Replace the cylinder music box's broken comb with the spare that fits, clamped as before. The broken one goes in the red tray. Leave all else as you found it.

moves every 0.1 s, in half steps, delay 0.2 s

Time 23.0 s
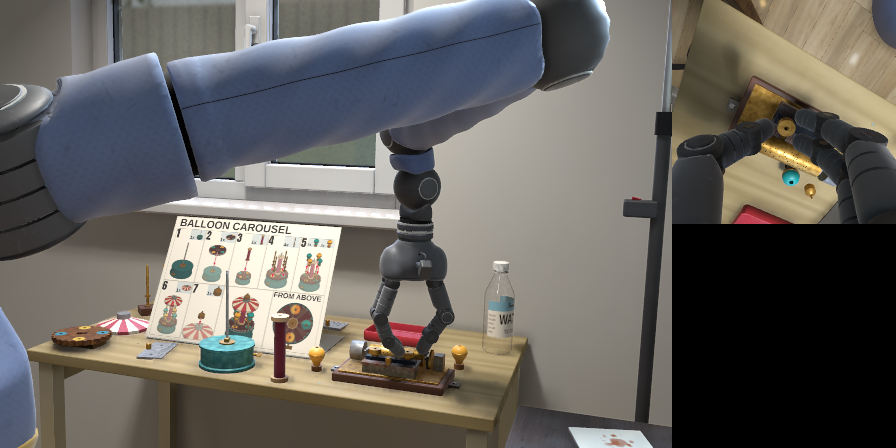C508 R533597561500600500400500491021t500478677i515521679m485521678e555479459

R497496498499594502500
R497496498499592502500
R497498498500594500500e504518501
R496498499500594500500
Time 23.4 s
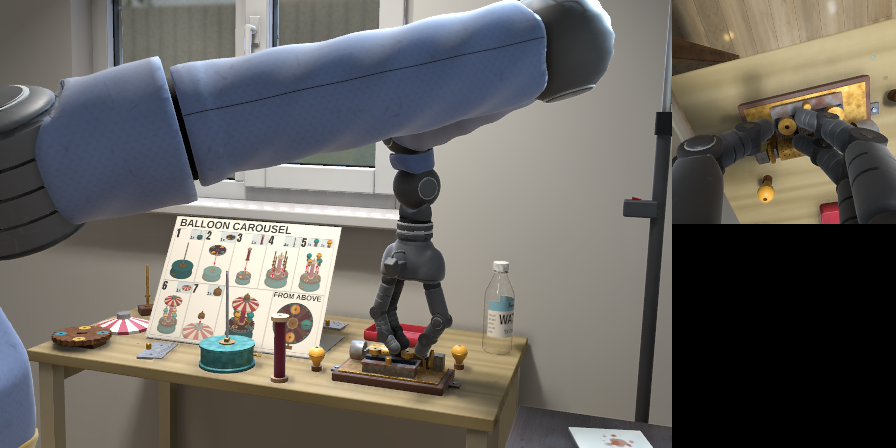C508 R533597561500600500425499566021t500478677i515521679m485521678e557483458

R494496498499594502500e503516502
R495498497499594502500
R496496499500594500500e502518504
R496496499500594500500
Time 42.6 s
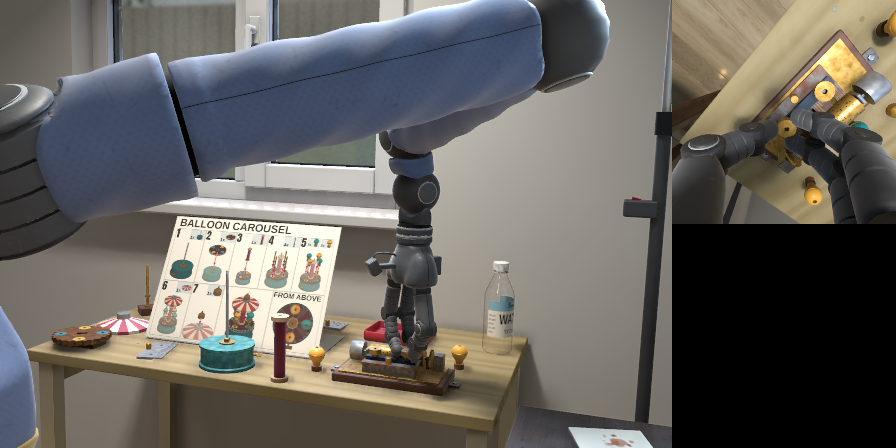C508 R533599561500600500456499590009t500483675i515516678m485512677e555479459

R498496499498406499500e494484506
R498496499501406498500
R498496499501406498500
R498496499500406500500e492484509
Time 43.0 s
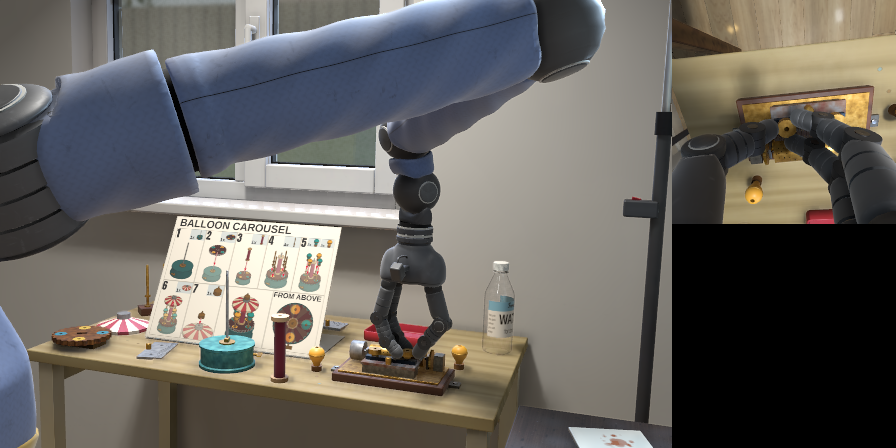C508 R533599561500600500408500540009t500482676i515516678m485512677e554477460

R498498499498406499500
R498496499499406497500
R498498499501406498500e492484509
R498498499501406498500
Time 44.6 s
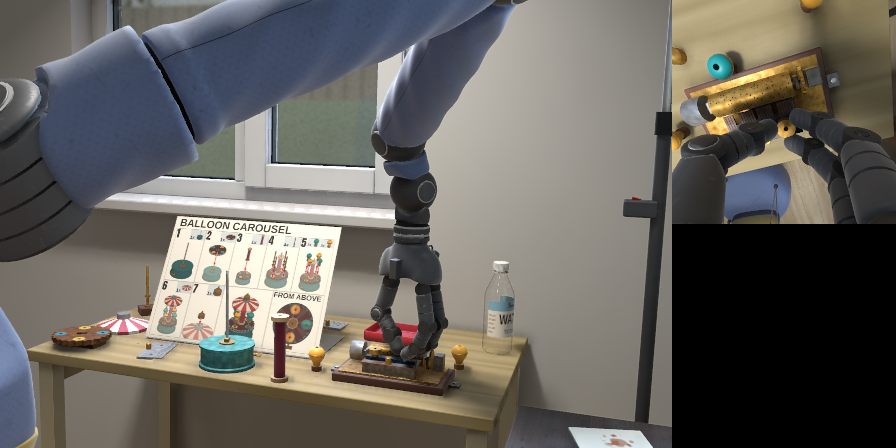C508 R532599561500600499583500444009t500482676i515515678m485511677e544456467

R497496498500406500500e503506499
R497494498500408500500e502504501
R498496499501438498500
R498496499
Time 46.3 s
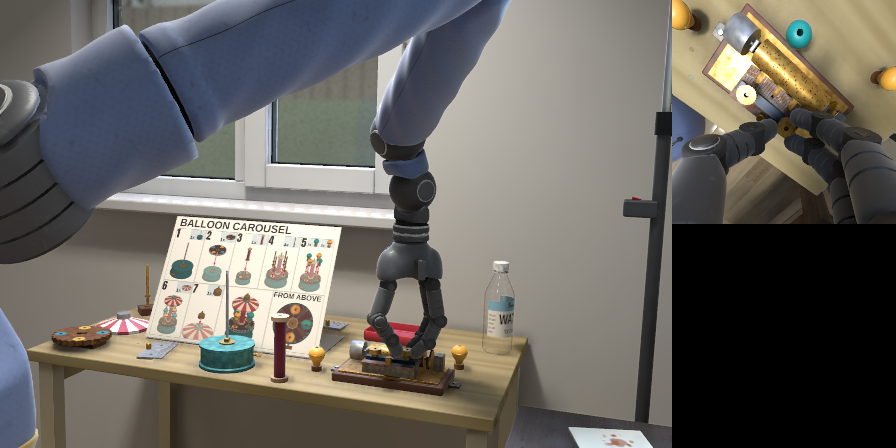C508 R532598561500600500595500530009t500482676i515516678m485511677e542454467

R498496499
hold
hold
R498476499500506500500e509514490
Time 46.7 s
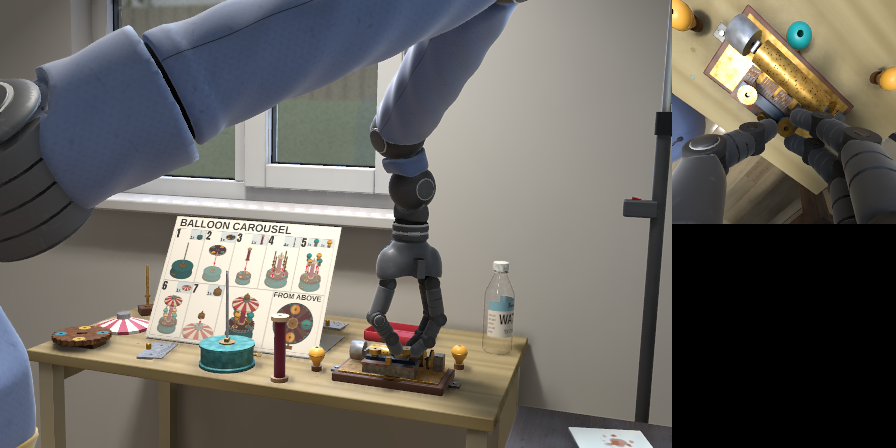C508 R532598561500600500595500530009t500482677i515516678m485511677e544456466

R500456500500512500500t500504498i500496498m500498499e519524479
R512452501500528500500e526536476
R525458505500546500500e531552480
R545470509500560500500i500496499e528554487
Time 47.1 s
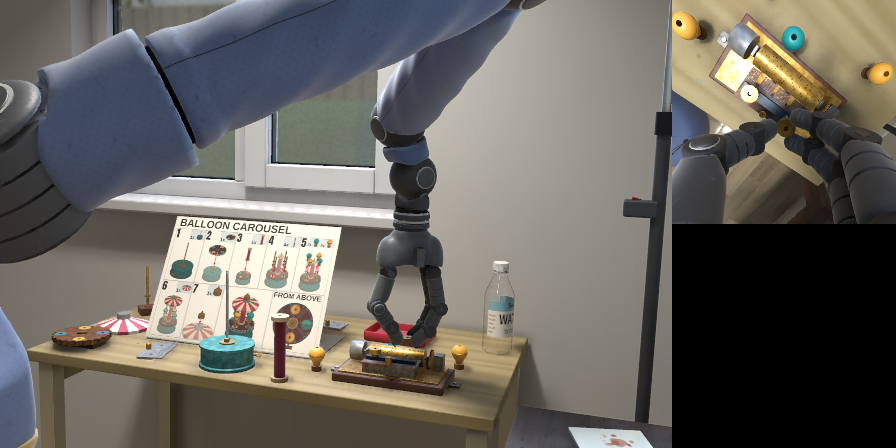C508 R532592561500600500597500524010t500481676i515516678m485511677e546458463

R558480510497566501500e517538497
R563488514499568502500e508526506
R565494515500570500500
R566498513499570497500t500504499
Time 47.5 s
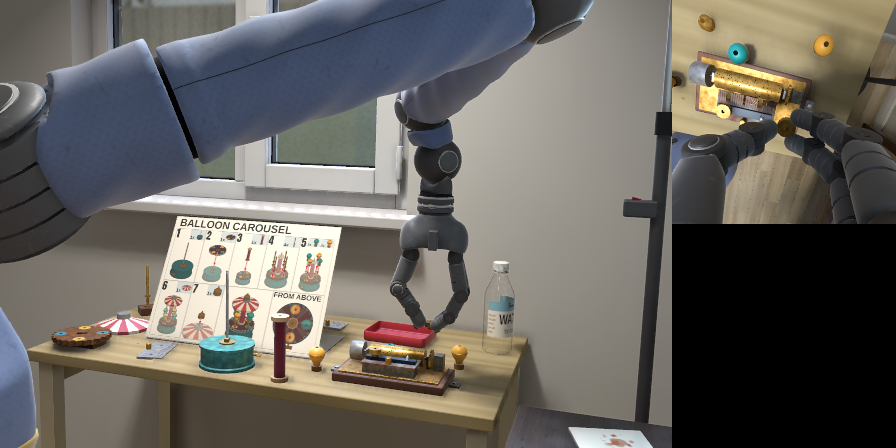C508 R543586563499600500597501477010t500482676i515516678m485511677e551467459

R564504512499568497500
R560516511500568500500
R554530510500568500500
R538544509501568498500e508540517
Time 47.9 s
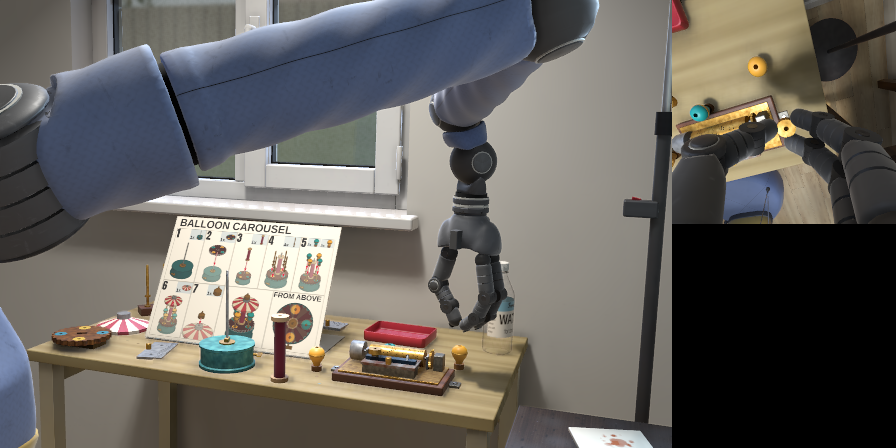C508 R558588566499600499572500430010t500482676i515516678m485511677e552471460

R521556505501568498500e509544516
R507558500501564498500e510548509
R501556498501560498500e509548511
R498544499501550498500
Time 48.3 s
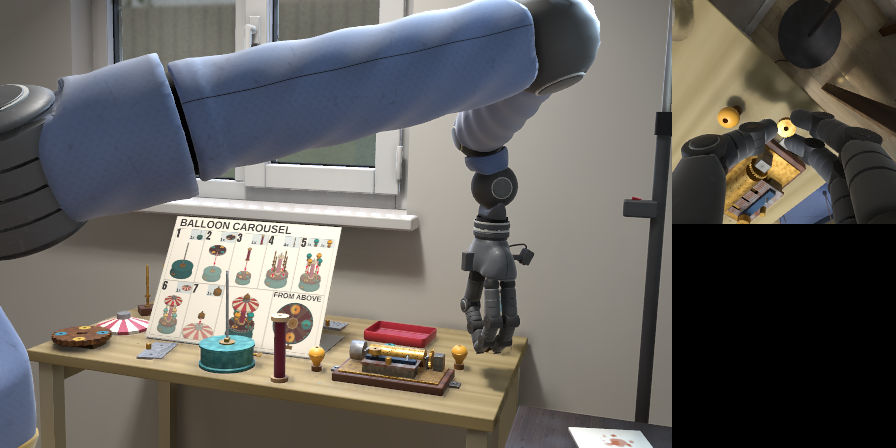C508 R566599568499600499527500404010t500482676i515516678m485511677e554480463

R498530499501534498500
R498514499500518500500
Rt500503499i500496499m500499500
Ri500497499
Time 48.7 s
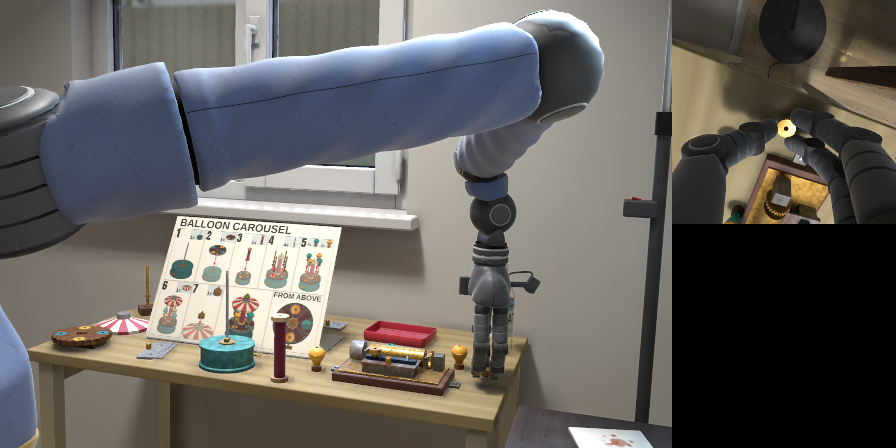C508 R566608568500600500495500400010t500482676i515516678m485511677e556487464

R496496499
hold
R498498499t500502499
R498500499
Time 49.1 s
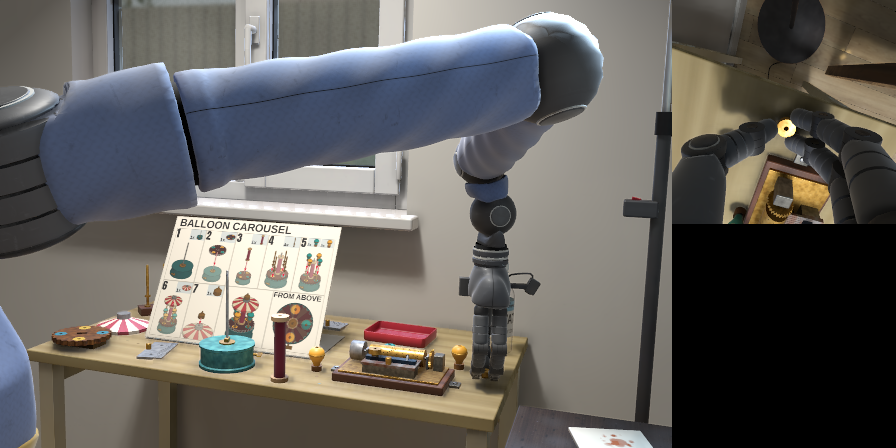C508 R566609568500600500494500400010t500482676i515516678m485512678e556488464

R498500499
R498500499
R498500499
R498502499
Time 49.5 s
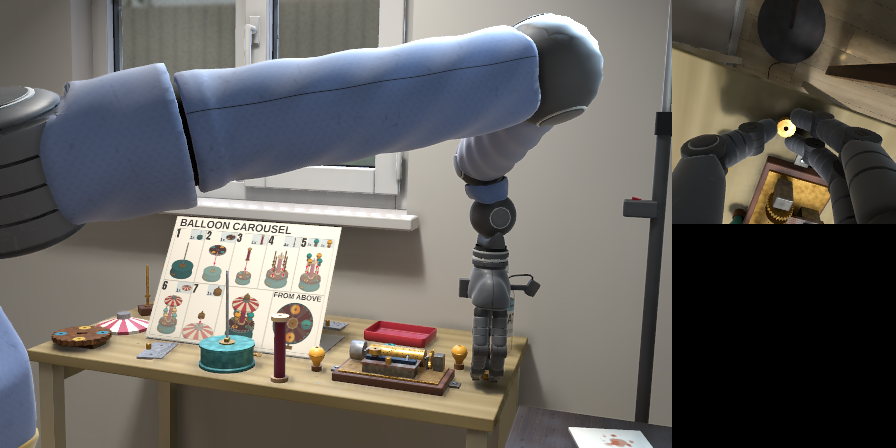C508 R566609568500600500494500400010t500481676i515516678m485512678e556488464

hold
R498500499
R497500501
R497500501
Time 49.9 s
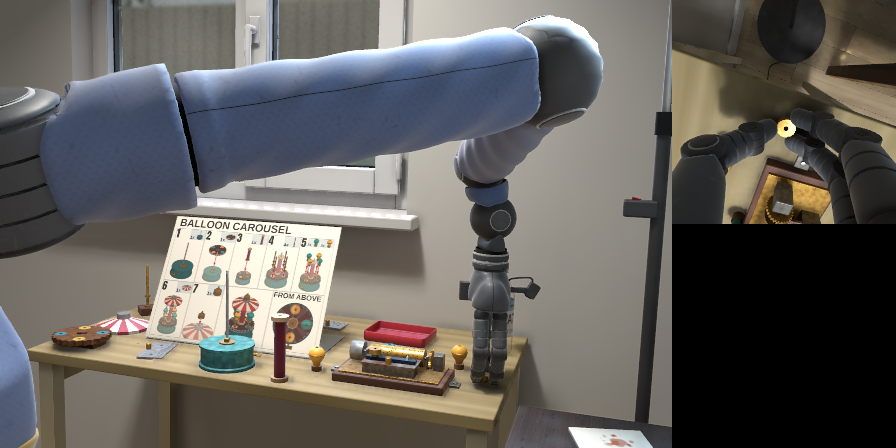C508 R566610568500600500494500400010t500481676i515516678m485512678e556489464

R498496499t500503499
hold
hold
hold
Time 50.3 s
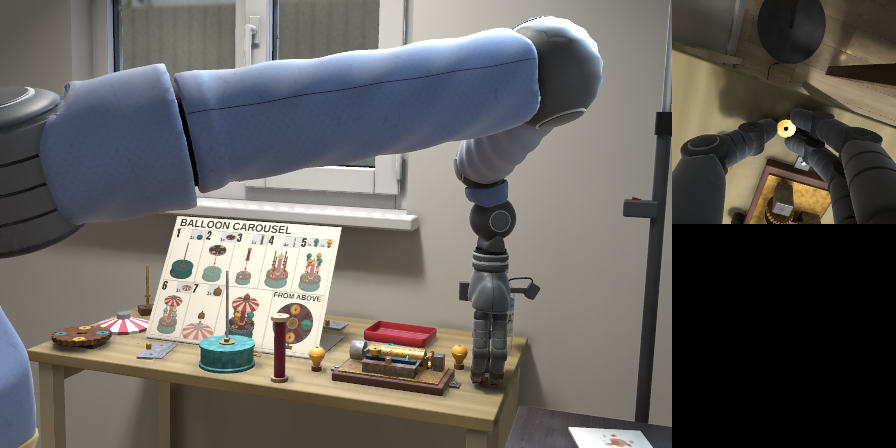C508 R566611568500600500494500400010t500481676i515516678m485512678e556489465

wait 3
R496498499t500502499i500498499
Rt500501500i500499500m500499500
Rt500499500i500501500m500501500
Rt500498500i500503500m500503500
Rt500496500i500504500m500504500
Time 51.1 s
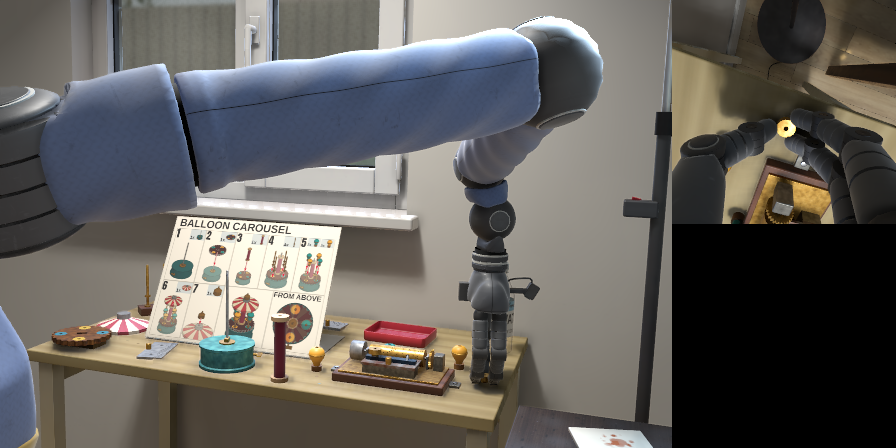C508 R566611568500600500494500400011t500481676i515516678m485512678e556489464

Rt500496500i500504500m500504500
Rm500503500
Rt500497500i500503500
hold
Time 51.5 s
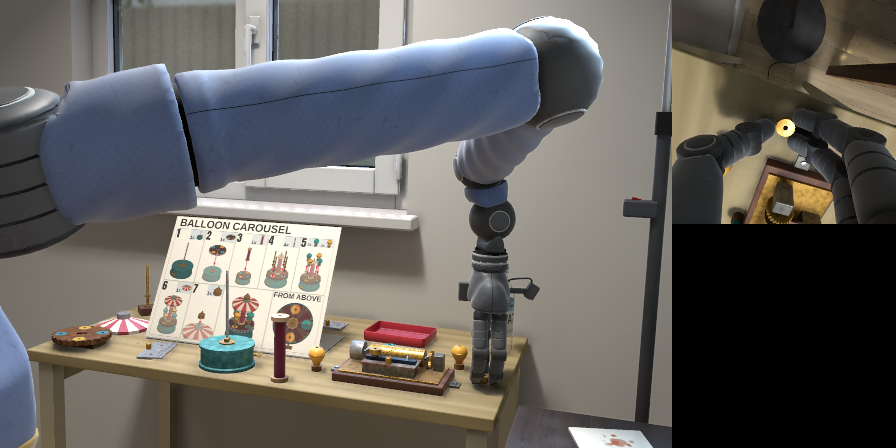C508 R566611568500600500494500400018t500477676i515520678m485516678e556489464

Ri500503501
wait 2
R498474499500504500500t500501500
R498452499500512500500t500503500
R498444499500530500500t500502500i500499500m500504500
R494444498500546500500
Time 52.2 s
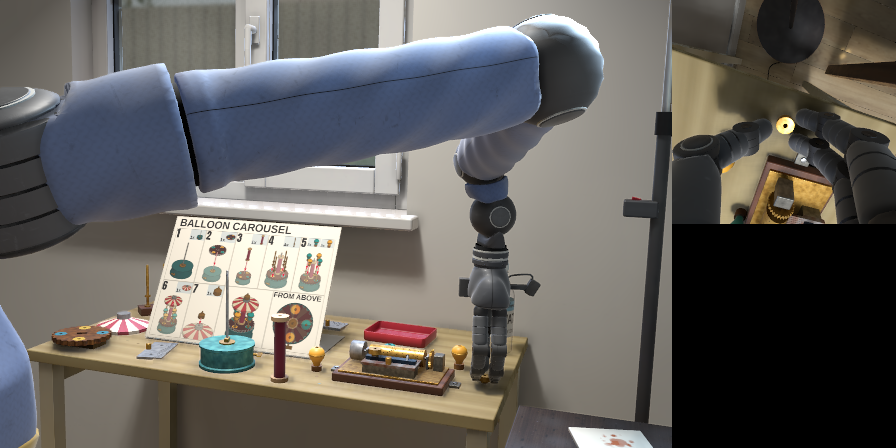C508 R566607568500600500491500400021t500476676i515522678m485517678e556488464

R478444500500558500500
R460446499500568500500m500502501e495476497
R445460496499570502500e491466503
R433472496499570502500e495484504
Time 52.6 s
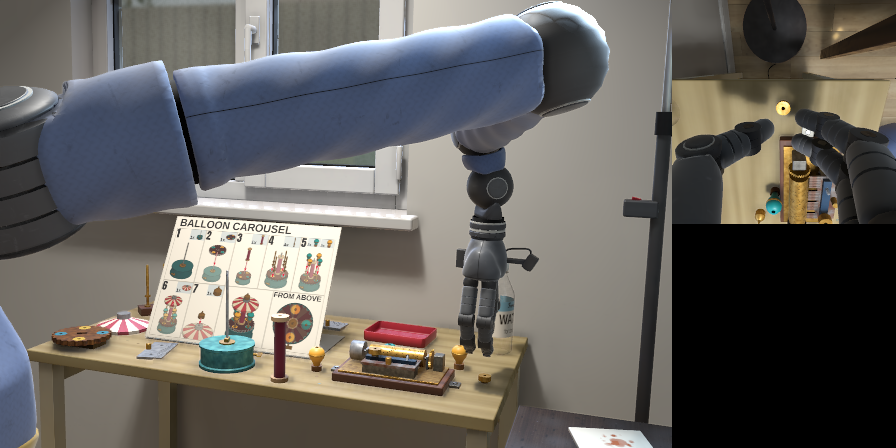C508 R563596568500600501455501411021t500478676i515521678m485520678e556486461

R430484496499570502500e498500506
R430490496499570502500e492486512
R428494495499570502500e492486512
R427494497499570502500e498504511
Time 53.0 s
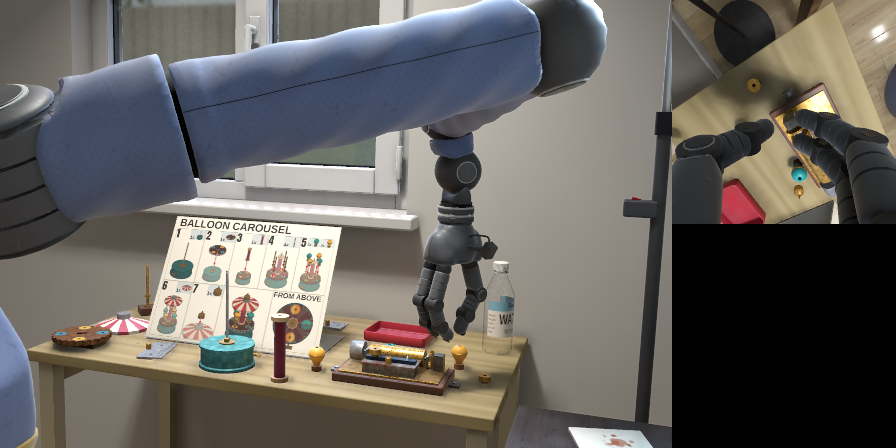C508 R551591567500600500419500441021t500478676i515521678m485521679e555480461

R428496495499572502500e495496511
R428498495499572502500e490484515
R430496496499568502500e493492514
R437496496499562502500e497508515
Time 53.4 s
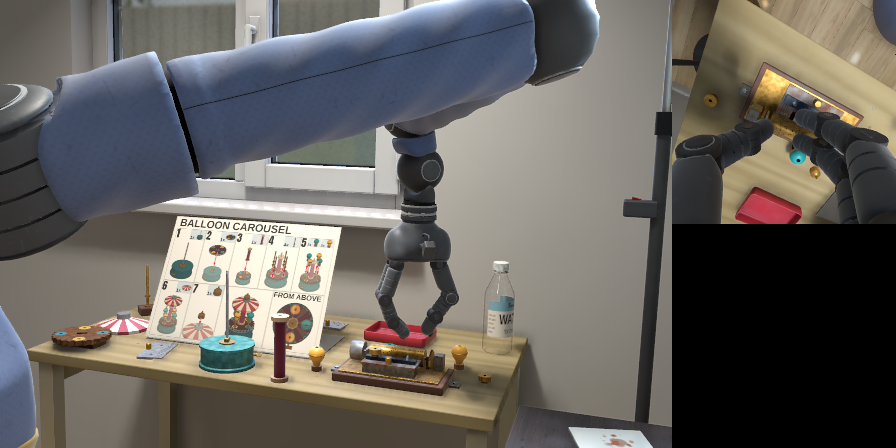C508 R533590566501600500400501499021t500478676i515521678m485521679e554477463

R449496497499550502500e499510512
R463498497499536502500e496496509
R479498498500520500500e496492507
Re499498502
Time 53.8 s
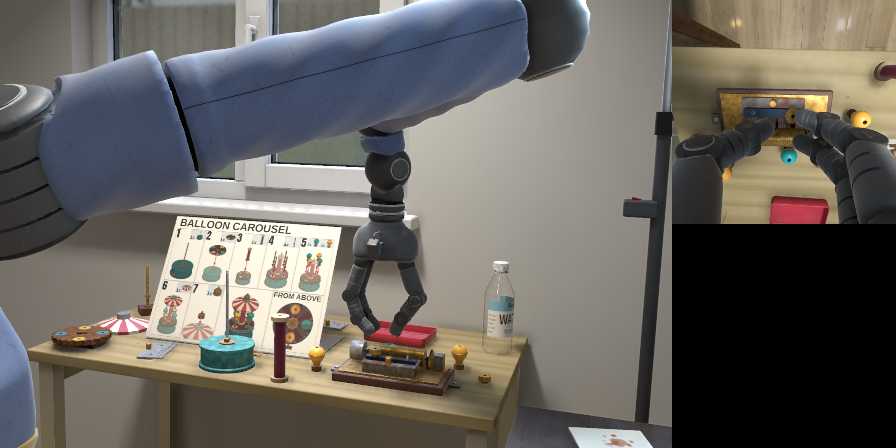C508 R521590566500600500408501540021t500478676i515521678m485521679e552476466

hold
hold
R497506501501512503500
R496514499501524503500
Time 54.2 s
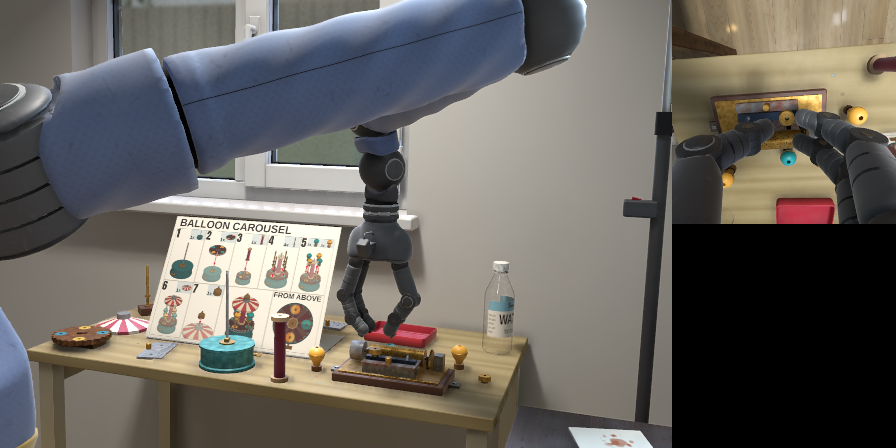C508 R520591566501600500411501545021t500478676i515521678m485521679e552474466

R498518499500526500500
R498516499500524500500
R498514499500514500500
R498510499
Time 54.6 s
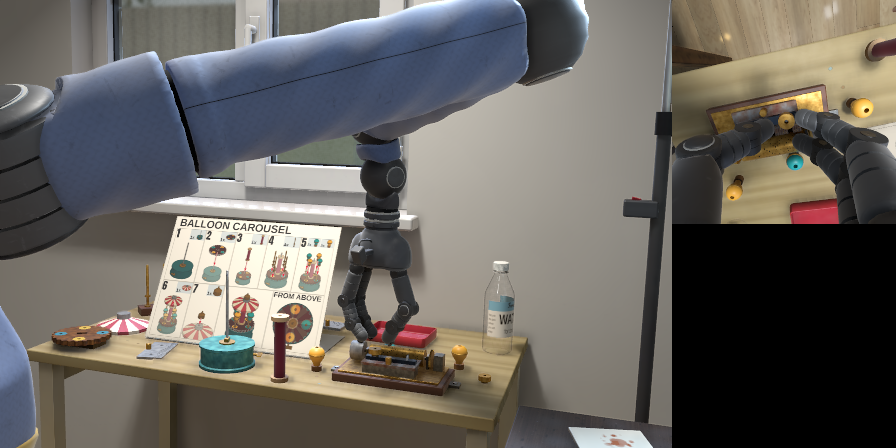C508 R520594566500600500419500559021t500478676i515521678m485521679e552477467

R498508499
R498504499
R498502499
hold
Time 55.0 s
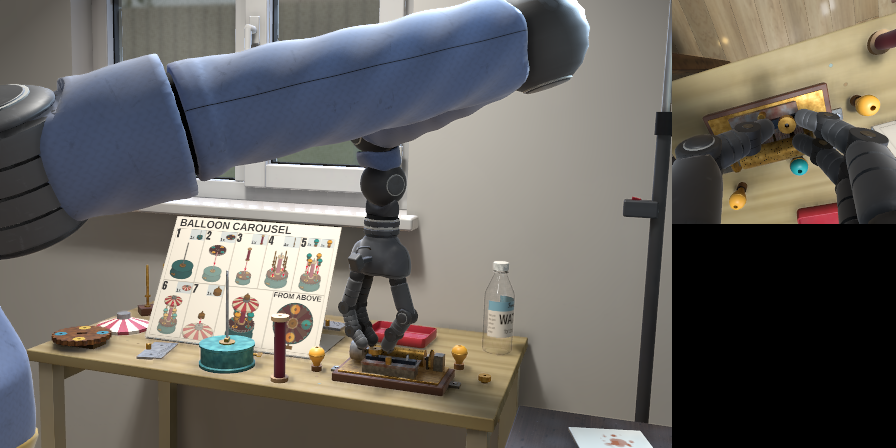C508 R520597566500600500422500562021t500478676i515521678m485521679e553479467

hold
hold
R496496499500540500500e501502498
R494496498500578500500
R494496498500590500500
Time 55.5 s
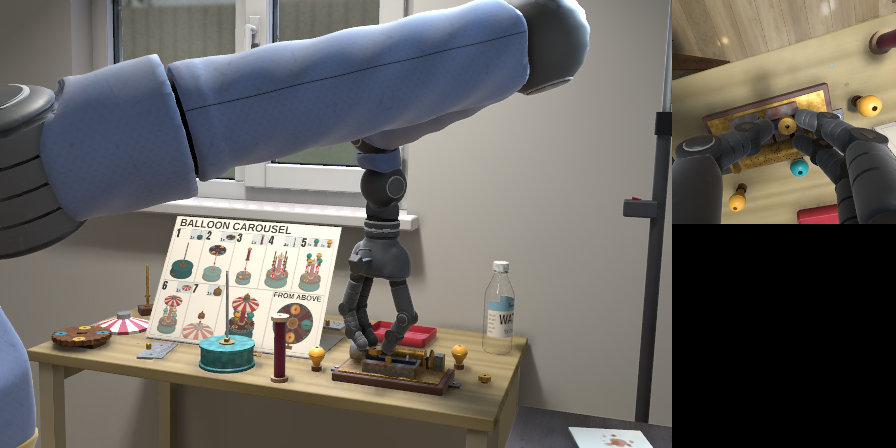C508 R520597566499600500422500562021t500478676i515521678m485521679e553480467

R497496498500590500500e506520499
R497496498500590500500
R494498498500590500500e504518501
R494498501499590502500
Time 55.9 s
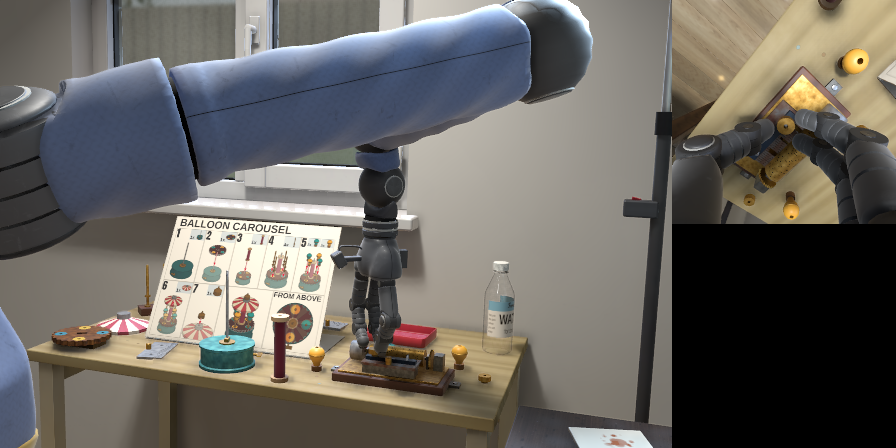C508 R519597566500600500475500597021t500478676i515521678m485521679e554482467

R496496499499590502500e503516502
R496496499500590500500
R496498499500584500500t500499501m500499500e502516504
R497504501500552500500t500502499i500497499m500496498e499506504
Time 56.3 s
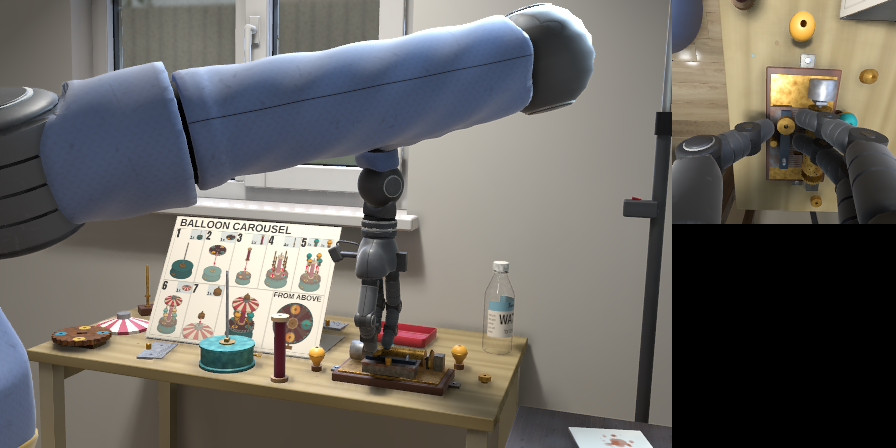C508 R519597566500600500543500590021t500478676i515521678m485521679e555486467

R497506501t500502501i500496500m500495500e498496503
R497504501500500500500t500505500i500495500m500494500e496488502
Ri500496500e496486502
R498496499500498500500t500505500i500495500m500495500e495486504
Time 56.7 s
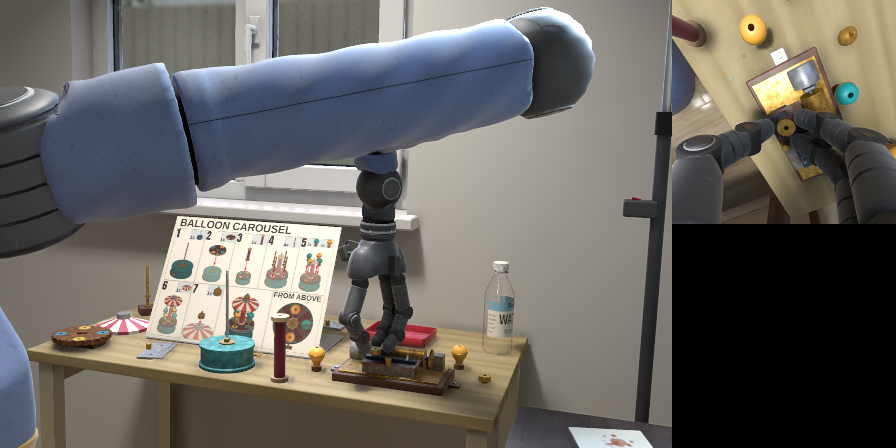C508 R518598566500600500575500566018t500478676i515519678m485518678e555486467

Rt500501500i500495500m500499500e496482499
R498498499500498500500t500499500i500495500m500500499
R498498499500492500500t500503498i500499499m500496498
R499498497501458498500t500509497i500496498m500492497
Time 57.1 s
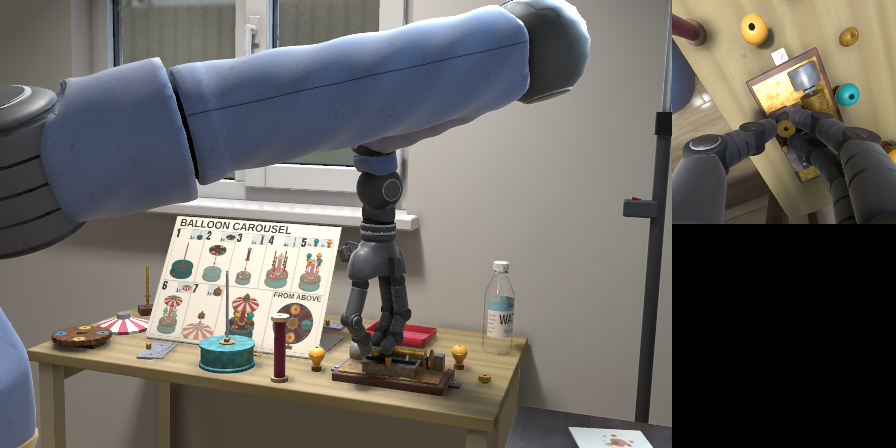C508 R518599566500600500575500567011t500481677i515515678m485515679e553482468

R499496497501424498500t500511496i500494497m500491497e498490499
R499496497500410500500i500493497
R498498499500406500500t500510496i500491496m500492497e495486504
R500500500501408498500t500507497i500495498m500494498
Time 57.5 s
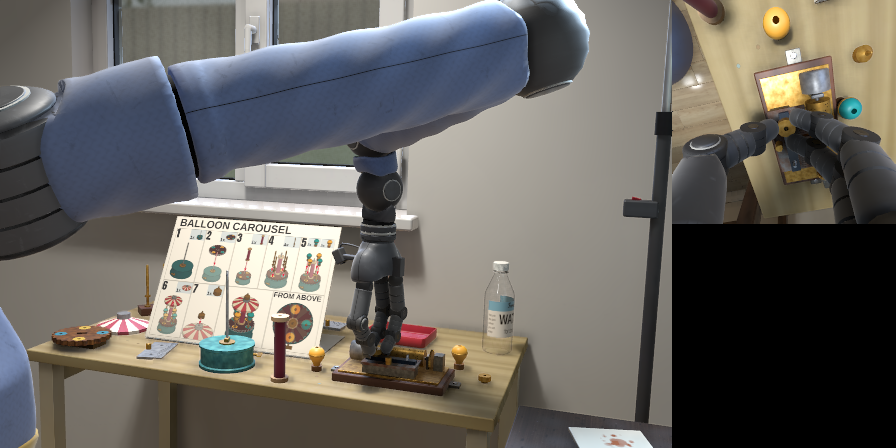C508 R519599566500600500550500586009t500483676i515515678m485513678e553480467

R500500500501412498500t500503499i500499499m500497499
R500500500500412500500i500499500
R500500500500410500500i500499500
R499500502501408498500
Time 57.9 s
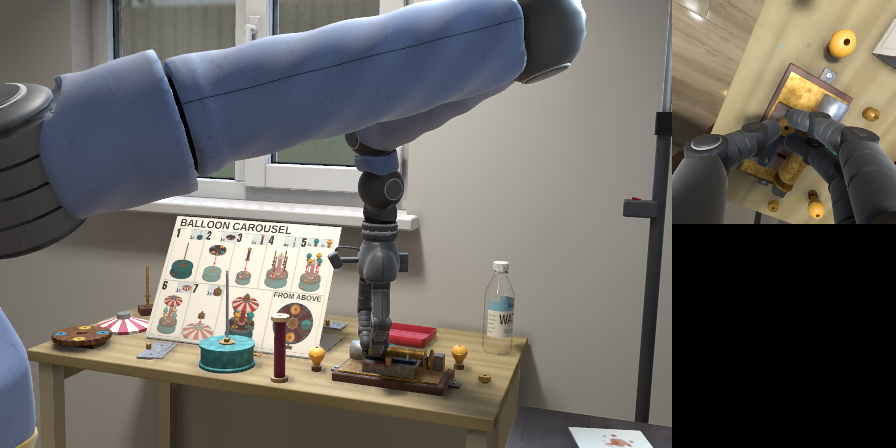C508 R519598565500600500483500599005t500485675i515512677m485512677e552477468

R497500501501406498500
R497500501501406498500e492488509
R499500502501406498500
R497500501500406500500e489480509
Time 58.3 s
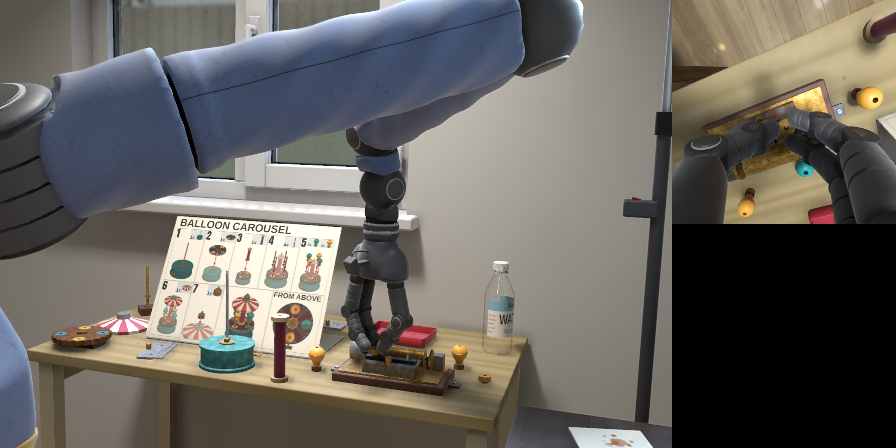C508 R519598566500600500423499564005t500484676i515513677m485512677e551475468

R497500501498406499500
R496502502501408498500
R497502501501406498500e491484506
R497500501501404498500
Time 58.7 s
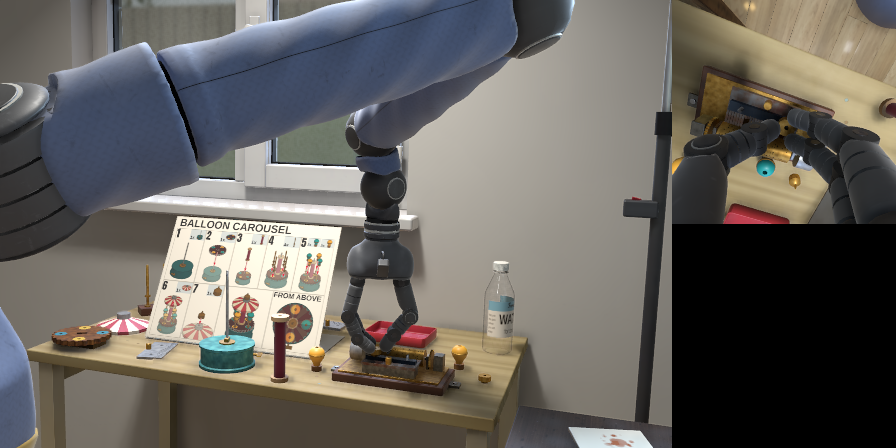C508 R520598566500600500400500497005t500484676i515513677m485512677e548469470

R496500499501406498500
R496502499500404500500e488482511
R496502499500402500500
R496500499501402498500e484478513
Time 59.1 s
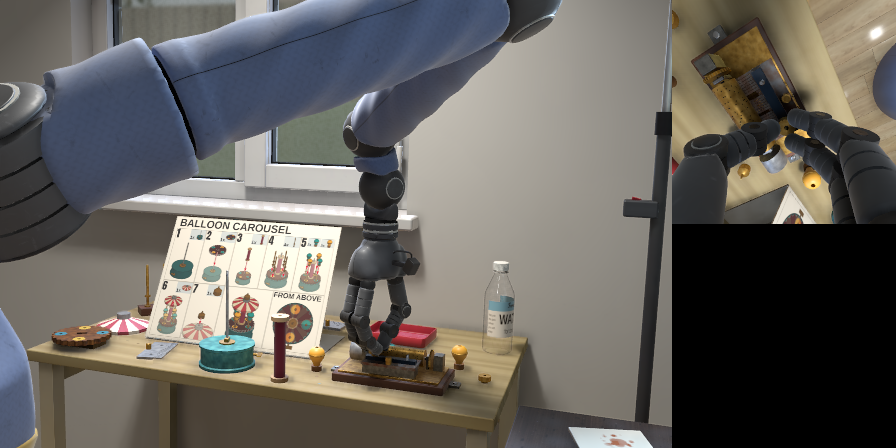C508 R519598567500600500422500438005t500484676i515513677m485512677e546465471

R496502499501402498500
R496502499501402498500
R496502499501400498500e482476512
R497502498501402498500
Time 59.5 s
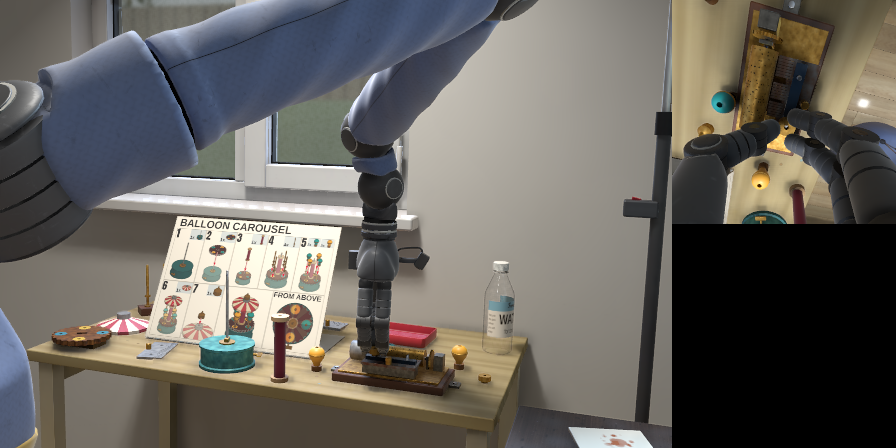C508 R519598567500600500494500400005t500484676i515513677m485512677e542459473

R497500498500402500500
R497502498500404500500
R497502498501406498500
R497502498501406498500
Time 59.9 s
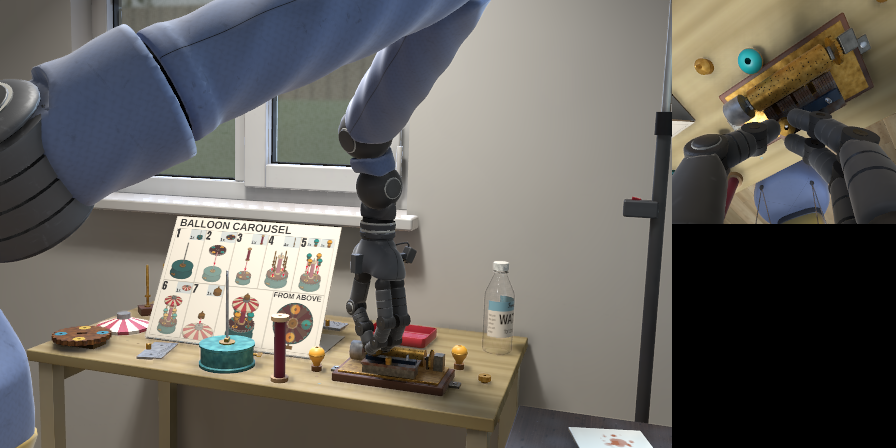C508 R518598567500600500565500424005t500485676i515513677m485512677e538453475

R498502496501406498500e498500503
R498502496500406500500e507512500
R498502496500406500500e507512500
R498502496501422498500e504508501
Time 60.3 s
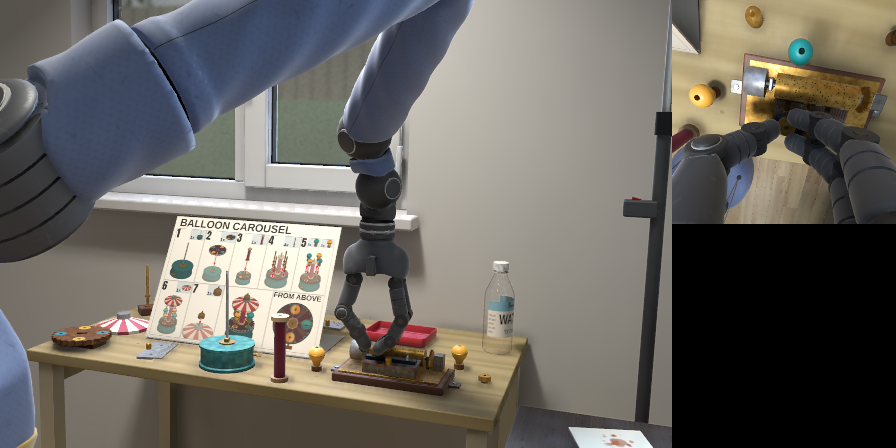C508 R518598566500600500599500485005t500485676i515513677m485512677e536449476

R498502499501458498500
R498502499500488500500
hold
hold
